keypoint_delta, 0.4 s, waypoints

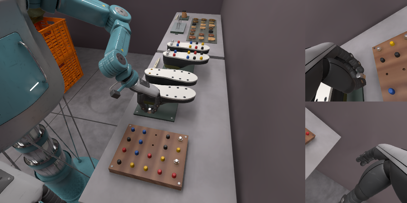R -199 346 96, 0 100 0, 94 0 -34, 96, tips 15 -12 123, 21 106 124, 4 106 125. L -19 471 464, 0 100 -1, -99 0 -13, 9, tips 15 -35 124, 24 -60 125, 6 -57 125. Base. Camera 586, -1 68 73, 100 1 0

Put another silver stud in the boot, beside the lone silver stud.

R500500500 L488464582515499492484499515t501488496i499507498m500505498
